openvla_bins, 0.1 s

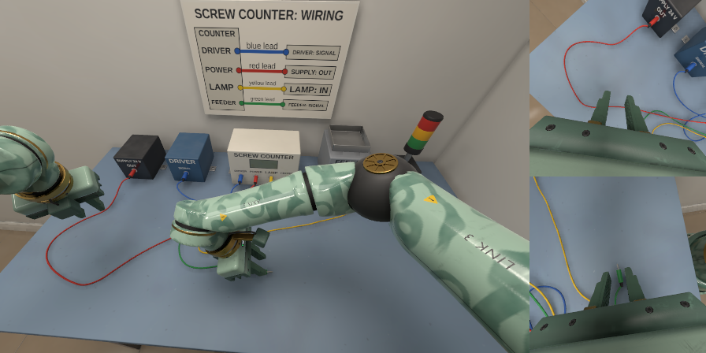R -11 201 500, 50 59 63, 3 72 -70, 26. L -384 70 475, -18 44 88, 86 -36 36, 27. Base. Head 4 46. Camera 560, 0 -69 -72

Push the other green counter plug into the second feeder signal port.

127 134 134 128 128 129 60 128 128 128 128 128 128 62 128 128 128 128 128
